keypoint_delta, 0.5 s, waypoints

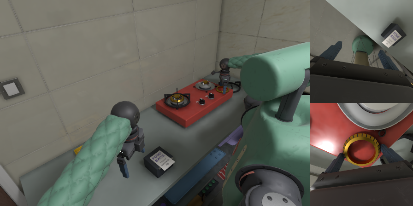R 487 764 1336, 1 100 0, 9 0 100, 110. L -116 544 462, 0 100 0, 40 0 91, 110. Base. Camera 863, -4 54 84, 100 7 0

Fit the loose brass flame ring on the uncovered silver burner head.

R501492499500501518498500486 L500500500 B500500500
